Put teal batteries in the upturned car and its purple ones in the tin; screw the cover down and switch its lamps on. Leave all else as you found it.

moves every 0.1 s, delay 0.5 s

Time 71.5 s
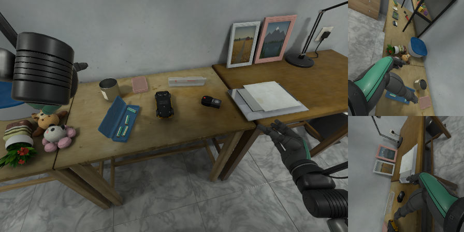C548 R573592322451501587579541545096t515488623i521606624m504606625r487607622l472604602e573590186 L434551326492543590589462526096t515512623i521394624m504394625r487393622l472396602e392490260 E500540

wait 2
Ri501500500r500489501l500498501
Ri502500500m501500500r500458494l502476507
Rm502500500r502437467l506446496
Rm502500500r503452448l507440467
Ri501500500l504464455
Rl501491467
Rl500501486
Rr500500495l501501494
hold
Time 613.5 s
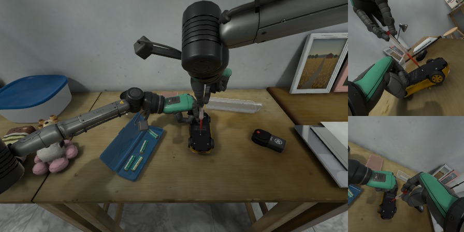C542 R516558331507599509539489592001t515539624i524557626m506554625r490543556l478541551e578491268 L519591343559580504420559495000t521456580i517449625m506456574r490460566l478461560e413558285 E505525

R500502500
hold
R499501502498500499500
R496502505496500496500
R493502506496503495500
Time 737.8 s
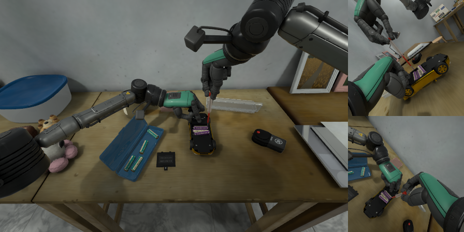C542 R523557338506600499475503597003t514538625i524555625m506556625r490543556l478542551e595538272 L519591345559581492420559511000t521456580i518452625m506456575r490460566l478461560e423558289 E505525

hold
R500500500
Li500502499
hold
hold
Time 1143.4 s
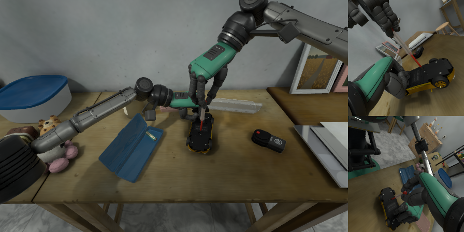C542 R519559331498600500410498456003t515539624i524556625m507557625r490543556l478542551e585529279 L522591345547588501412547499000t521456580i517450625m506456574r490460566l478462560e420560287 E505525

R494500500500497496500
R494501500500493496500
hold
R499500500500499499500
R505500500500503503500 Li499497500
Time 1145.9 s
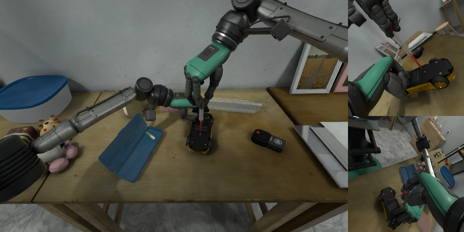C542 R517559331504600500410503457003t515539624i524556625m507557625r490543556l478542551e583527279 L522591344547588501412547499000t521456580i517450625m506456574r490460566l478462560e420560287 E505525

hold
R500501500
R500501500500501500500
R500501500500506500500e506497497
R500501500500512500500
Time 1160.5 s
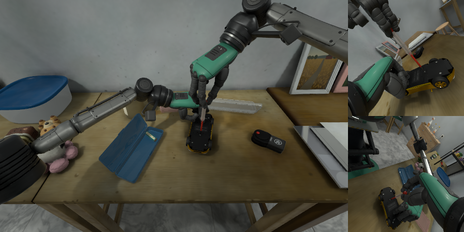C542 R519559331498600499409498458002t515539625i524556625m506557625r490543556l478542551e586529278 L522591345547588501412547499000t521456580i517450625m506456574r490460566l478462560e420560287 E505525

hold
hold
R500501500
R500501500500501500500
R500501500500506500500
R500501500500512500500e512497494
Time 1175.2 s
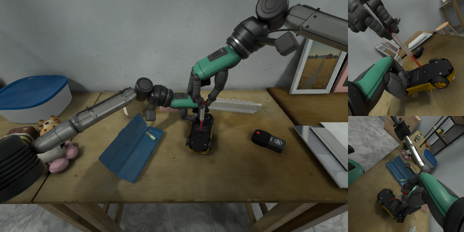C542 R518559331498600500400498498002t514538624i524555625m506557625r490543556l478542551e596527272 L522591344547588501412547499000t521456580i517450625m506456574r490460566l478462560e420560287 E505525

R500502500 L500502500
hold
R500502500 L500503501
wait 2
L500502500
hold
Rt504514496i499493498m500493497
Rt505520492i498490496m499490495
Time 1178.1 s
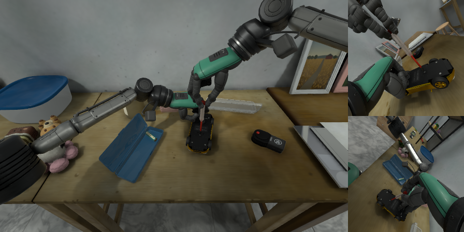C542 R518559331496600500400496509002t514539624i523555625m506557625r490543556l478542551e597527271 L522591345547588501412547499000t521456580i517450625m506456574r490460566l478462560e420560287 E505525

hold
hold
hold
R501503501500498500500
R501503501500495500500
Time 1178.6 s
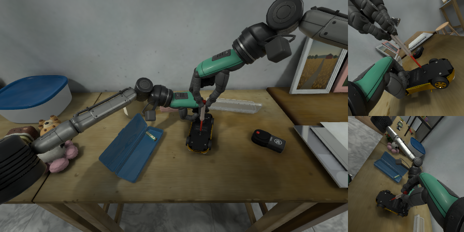C542 R518559331495600499405495530002t514539624i523555625m506557625r490543556l478542551e601526267 L522591345547588501412547499000t521456580i517450625m506456574r490460566l478462560e420560287 E505525

R500503501500492500500
R500503500500490500500
R500503500500490500500
R501503500499492500500
hold
R500503501
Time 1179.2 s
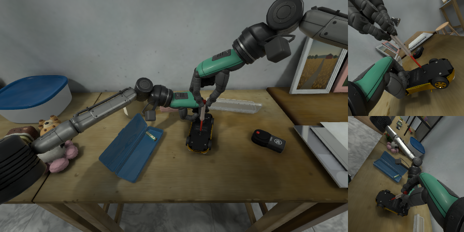C542 R519559331495600500404495529002t514539624i523555625m506557625r490543556l478542551e601526267 L522591345547588501412547499000t521456580i517450625m506456574r490460566l478462560e420560287 E505525

R500503501500500500500
hold
hold
L500503501
L500504501
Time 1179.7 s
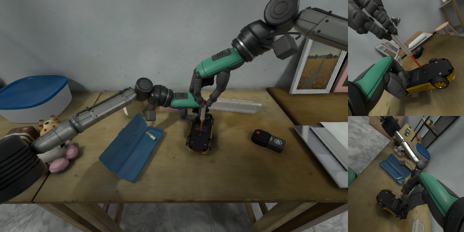C542 R519559331495600499401495515002t515539624i523555625m506556625r490543556l478542551e599527269 L522591345547588501412547499000t521456580i517450625m506456574r490460566l478462560e420560287 E505525

hold
L500504500
hold
hold
hold
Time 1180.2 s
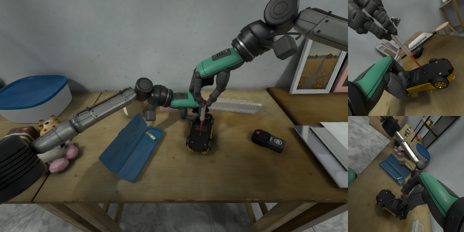C542 R519559331494600499401495515002t515539624i523555625m506556625r490543556l478542551e599528269 L522591345547588501412547499000t521456580i517450625m506456574r490460566l478462560e420560287 E505525

R500503501500502500500e502497498
R500503501500504500500
R500503500500507500500
R500503500499510500500
R500503500499513500500
R500503500500514500500
R500503500500516499500
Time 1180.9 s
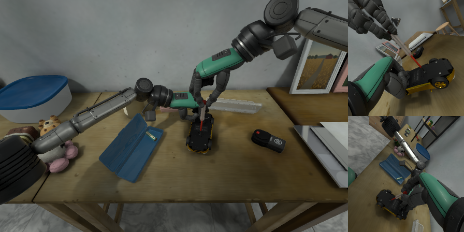C542 R519559331494600499401494516002t515539624i523555625m506556625r490543556l478542551e600527269 L522591345547588501412547499000t521456580i517449625m506456574r490460566l478462560e420561287 E505525

R500503500499517500500
R500503500499514500500 Li500498500
R500503501500509500500
R500503501500506500500e502495497
R500503501500506500500
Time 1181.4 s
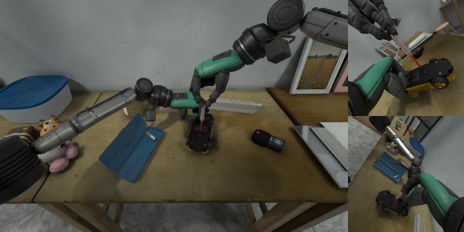C542 R518559331494600500406494533002t514539624i523555625m506557625r490543556l478542551e602526267 L522591345547588501412547499000t521456580i517449625m506456574r490460566l478462560e420561287 E505525

R500503500500506500500
R500503500499506500500
R500502500499507500500
R500502500500508499500
R500502501500508499500
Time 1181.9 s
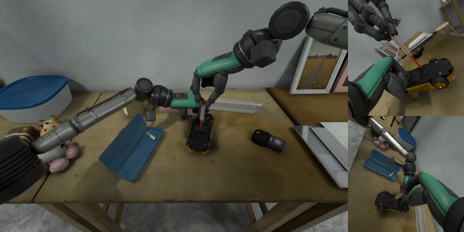C542 R518559331494600501414494551002t513539624i523555625m507557625r490543556l478542551e604523264 L522591345547588501412547499000t521456580i517449625m506456574r490460566l478462560e420561287 E505525

R500503501500506500500
hold
R500502500500502500500t502520492m499490495
hold
hold
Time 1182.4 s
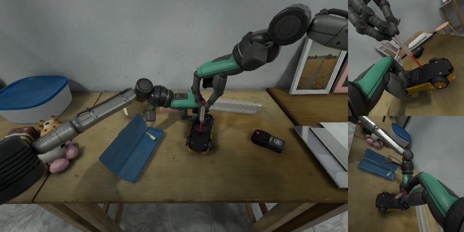C542 R518560331495600502421495561002t516539624i523556625m506556625r490543556l478542551e605522263 L522592345547588501412547499000t521456580i517449625m506456574r490460566l478462560e420561287 E505525

hold
R500501501
R500499501
R500498500 Li499499500
R500497500499499500500
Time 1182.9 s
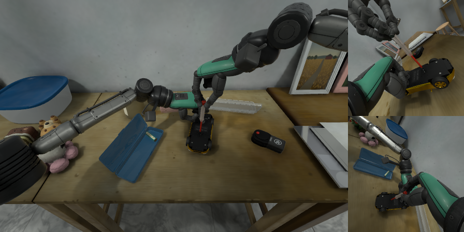C542 R518560331495600502425494565002t516539624i523556625m506556625r490543556l478542551e605521263 L522592345547588501412547499000t521456580i517449625m506456574r490460566l478462560e420561287 E505525

R500498501500493500500
R500499501500486500500
R500501501500480500500
R501500501500476500500
R501501501500474500500e490508511
R500500501500474500500
R500500501500477500500t501520492 Li499498500
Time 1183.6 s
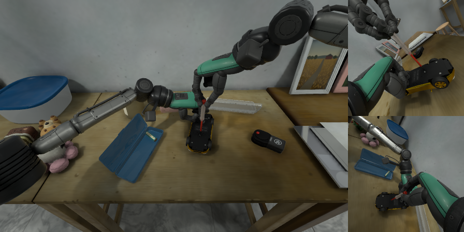C542 R518559331495600502422495563002t515539624i523556625m506556625r490543556l478542551e605521263 L522591345547588501412547499000t521456580i517450625m506456574r490460566l478462560e420561287 E505525

R500500501500482500500
R500500501499489500500
hold
hold
hold
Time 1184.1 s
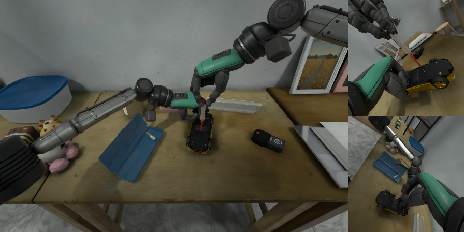C542 R518558331495600500404495527002t515539624i523556625m506556625r490543556l478542551e601525267 L522591345547588501412547499000t521456580i517450625m506456574r490460566l478462560e420561287 E505525

hold
hold
hold
R501501501
hold
hold
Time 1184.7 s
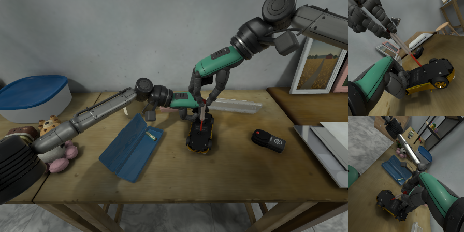C542 R518558331495600498401495510002t515539624i523556625m506556625r490543556l478542551e598527270 L522591345547588501412547499000t521456580i517450625m506456574r490460566l478462560e420561287 E505525

hold
R500499501501501500500
R500499501501502500500
R499499500501502501500
R499500500501502501500
hold
Rt500520492m500491495
hold
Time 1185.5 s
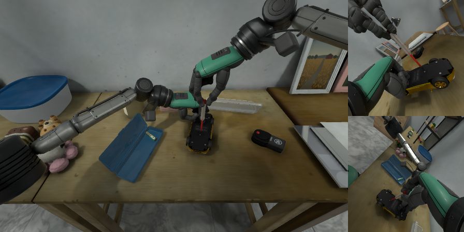C542 R519558331495600499401495511002t515539624i523556625m506556625r490543556l478542551e598527270 L522591345547588501412547499000t521456580i517450625m506456574r490460566l478462560e420561287 E505525

hold
R500501500
hold
hold
R500501500
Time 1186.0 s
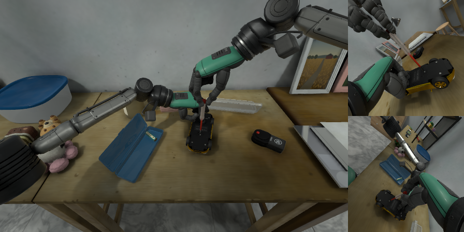C542 R518558331494600500401494513002t515539624i523556625m506556625r490543556l478542551e599527269 L522591345547588501412547499000t521456580i517450625m506456574r490460566l478462560e420561287 E505525

R500502500
hold
R501502501
hold
hold
hold
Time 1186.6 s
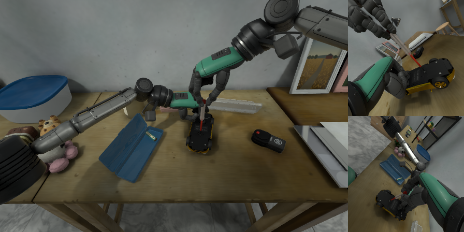C542 R518559331494600500401494513002t514539624i523556625m506556625r490543556l478542551e599527269 L522591345547588501412547499000t521456580i517450625m506456574r490460566l478462560e420561287 E505525

R496502503498500497500e493493505
R493502504497500494500
R493502504497498495500
R497502502498495498500 Li499498500
hold
R502502500500498501500
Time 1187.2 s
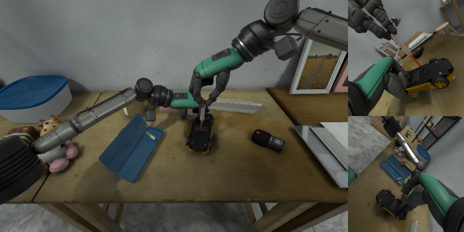C542 R518559331494600500401494513002t514539624i523556625m506556625r490543556l478542551e599527269 L522591345547588501412547499000t521456580i517450625m506456574r490460566l478462560e420561287 E505525

R508502496503500505500
R514502493506501510500
R513502494505505509500
R507502497502509505500
R501502500500508501500
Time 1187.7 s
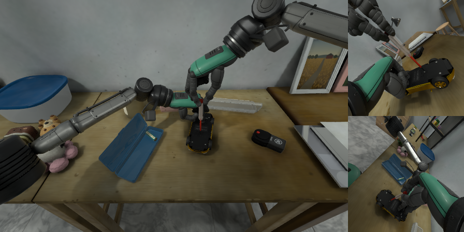C542 R517559332499600496400500509002t514539624i523556625m506557625r490543556l478542551e595525273 L522591344547588501412547499000t521456580i517449625m506456574r490460566l478462560e420560287 E505525

R498502501499504499500
R492502504496501494500t502519493m499489495
R486502508494499489500
R488502508495494491500
R494502504497490496500
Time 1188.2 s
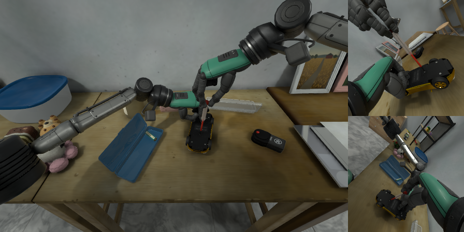C542 R520559330489599503402488515002t514539624i523555625m506557625r490543556l478542551e603528266 L522591345547588501412547499000t521456580i517450625m506456574r490460566l478462560e420561287 E505525

R500502501499492499500
R502502500501496501500
R508502496503499506500e515504489
R514502493505501510500
R513502494504506509500
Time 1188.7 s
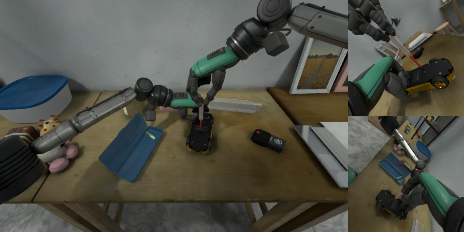C542 R517559332499600498401499516002t513539624i523555625m506557625r490543556l478542551e597525271 L522591345547588501412547499000t521456580i517449625m506456574r490460566l478462560e420560287 E505525

R506502497502509505500
R501502500500507501500t503519492
R499502501499503499500
R492502504497501494500
R486502508494500489500
